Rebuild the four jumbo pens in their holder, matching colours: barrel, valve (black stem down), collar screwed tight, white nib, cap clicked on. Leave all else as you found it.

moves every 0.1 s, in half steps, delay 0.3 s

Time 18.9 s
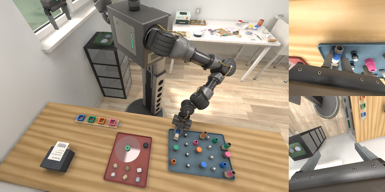C552 R382574445494600507477505403110e390501506 L551706335484592464591500459025e610615395

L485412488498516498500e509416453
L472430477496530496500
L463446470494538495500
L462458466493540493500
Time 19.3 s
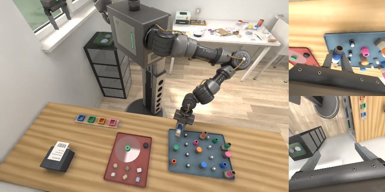C552 R382574445494600507477505403110e390501505 L550686335484592464591500458025e614594385

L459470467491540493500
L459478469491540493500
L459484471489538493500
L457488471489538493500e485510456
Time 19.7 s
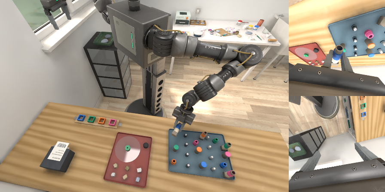C552 R382574445494600507477505403110e390501506 L543676329478591466577494436025e612587373

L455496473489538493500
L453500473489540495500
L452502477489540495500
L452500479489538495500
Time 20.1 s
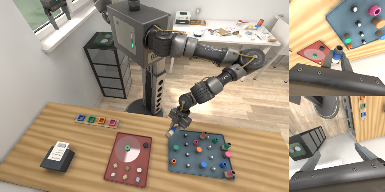C552 R382574445494600506477505403110e390501506 L534673323473590466557486419025e609588364

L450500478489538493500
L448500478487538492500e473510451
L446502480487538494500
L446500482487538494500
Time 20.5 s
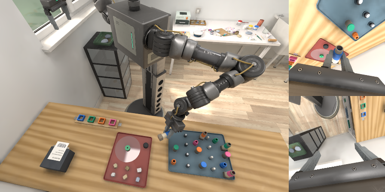C552 R382574445494600507477505403110e390501506 L525673319468589466532477408025e604589354

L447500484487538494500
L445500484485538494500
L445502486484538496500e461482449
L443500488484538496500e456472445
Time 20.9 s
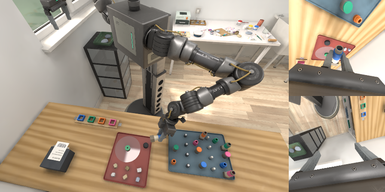C552 R382574445494600507477505403110e390501506 L514673315463587468505467406025e598590345

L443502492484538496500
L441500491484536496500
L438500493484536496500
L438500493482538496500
